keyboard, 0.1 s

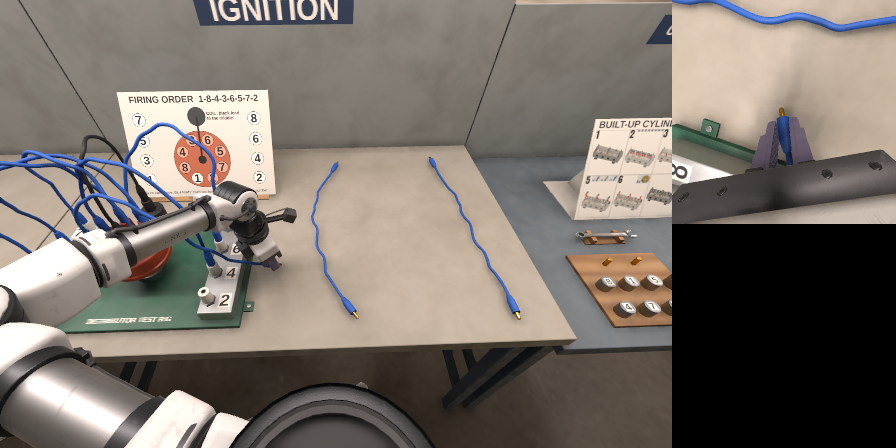R -156 605 437, 14 99 9, 58 0 -81, 15. Base. Head -2 47. Camera 635, 0 73 68, 100 0 0

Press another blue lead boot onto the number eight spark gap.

> r10 x15
